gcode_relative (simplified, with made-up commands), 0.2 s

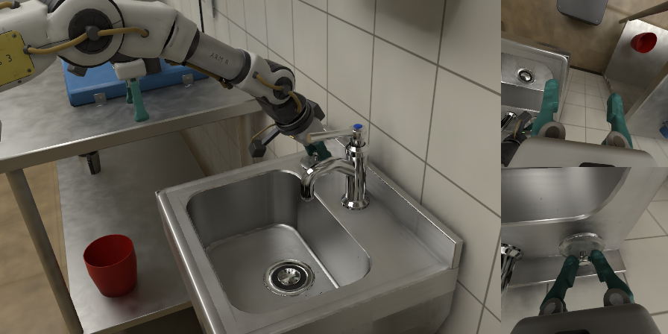R 686 -29 973, 49 11 -86, -23 97 0, 19. L 391 96 1087, 0 0 -100, 0 100 0, 72. Camera 313 -758 1457, 26 81 -53, 93 -36 -8

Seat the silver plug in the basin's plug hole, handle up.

T1 G91 G1 X-19.3 Y-6.6 Z18.0 A0.0 B0.3 C-5.7 S9.0
